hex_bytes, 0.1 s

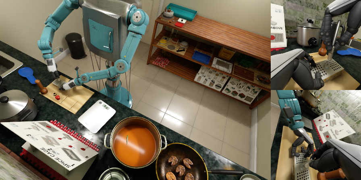R -497 856 731, 0 100 0, 28 0 -96, 2, tips 15 37 124, 24 54 126, 6 55 125. L -464 944 714, -60 67 44, 60 1 80, 11, tips 18 -29 106, 18 -66 107, 7 -44 74. Base. Camera 1841, 7 80 60, 100 -9 0

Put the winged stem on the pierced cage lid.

800800800800800800FFF800800800800800800800800800800800800800800800DF9800800800800800800800800800800800800
